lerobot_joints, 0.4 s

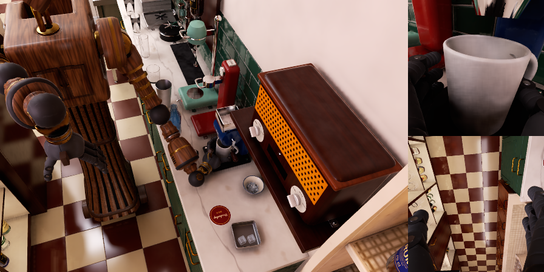R joints 108 -23 9 8 -116 -65, 665 37 563, 0 0 -100, 0 100 0, 126, tips 0 -75 145, 23 74 147, 0 74 147, -23 74 147. L joints 22 19 40 -60 -108 -153, 366 637 62, -59 80 -1, 80 59 0, 90, tips 0 55 145, 23 -53 147, 0 -52 147, -23 -53 147. Torso joints 930. Camera 1214 190 1297, -59 23 -77, 32 95 4
{"right_j1.pos": 108.4, "right_j2.pos": -23.0, "right_j3.pos": 9.0, "right_j4.pos": 7.9, "right_j5.pos": -115.8, "right_j6.pos": -64.6, "right_grip.pos": 100, "right_thumb_x.pos": 0.0, "right_thumb_y.pos": -75.3, "right_thumb_z.pos": 145.1, "right_index_x.pos": 23.0, "right_index_y.pos": 73.6, "right_index_z.pos": 146.7, "right_middle_x.pos": 0.0, "right_middle_y.pos": 73.6, "right_middle_z.pos": 146.7, "right_ring_x.pos": -23.0, "right_ring_y.pos": 73.6, "right_ring_z.pos": 146.7, "left_j1.pos": 21.7, "left_j2.pos": 19.4, "left_j3.pos": 40.0, "left_j4.pos": -60.4, "left_j5.pos": -107.7, "left_j6.pos": -152.6, "left_grip.pos": 71, "left_thumb_x.pos": 0.0, "left_thumb_y.pos": 55.2, "left_thumb_z.pos": 144.8, "left_index_x.pos": 23.0, "left_index_y.pos": -52.7, "left_index_z.pos": 146.5, "left_middle_x.pos": 0.0, "left_middle_y.pos": -52.3, "left_middle_z.pos": 146.8, "left_ring_x.pos": -23.0, "left_ring_y.pos": -52.9, "left_ring_z.pos": 146.7, "t1.pos": 929.5}

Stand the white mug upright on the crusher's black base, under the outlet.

{"right_j1.pos": 108.3, "right_j2.pos": -23.0, "right_j3.pos": 9.1, "right_j4.pos": 7.8, "right_j5.pos": -115.9, "right_j6.pos": -64.6, "right_grip.pos": 100, "right_thumb_x.pos": 0.0, "right_thumb_y.pos": -75.3, "right_thumb_z.pos": 145.1, "right_index_x.pos": 23.0, "right_index_y.pos": 73.6, "right_index_z.pos": 146.8, "right_middle_x.pos": 0.0, "right_middle_y.pos": 73.6, "right_middle_z.pos": 146.8, "right_ring_x.pos": -23.0, "right_ring_y.pos": 73.6, "right_ring_z.pos": 146.8, "left_j1.pos": 24.6, "left_j2.pos": 16.7, "left_j3.pos": 38.1, "left_j4.pos": -63.1, "left_j5.pos": -109.0, "left_j6.pos": -152.8, "left_grip.pos": 73, "left_thumb_x.pos": 0.0, "left_thumb_y.pos": 55.8, "left_thumb_z.pos": 144.8, "left_index_x.pos": 23.0, "left_index_y.pos": -53.1, "left_index_z.pos": 146.5, "left_middle_x.pos": 0.0, "left_middle_y.pos": -52.7, "left_middle_z.pos": 146.7, "left_ring_x.pos": -23.0, "left_ring_y.pos": -53.4, "left_ring_z.pos": 146.7, "t1.pos": 929.5}
